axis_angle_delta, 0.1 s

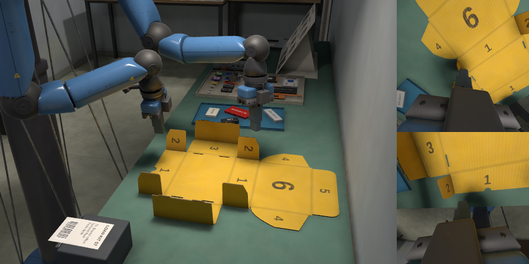R 306 26 107, 0 21 -98, 1 -98 -21, 0. L 586 76 123, 6 -11 -99, -73 -68 3, 0. Base. Camera 697 -961 657, -23 85 -47, 97 25 -2

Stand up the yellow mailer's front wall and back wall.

right position: -2.8 2.8 -1.4; rotation: 0.08 0.99 -0.12 0.1
left position: 0.6 0.4 -0.1; rotation: 0.29 -0.28 -0.91 9.3; gripper: 0.0
base: 0.0 0.0 0.0
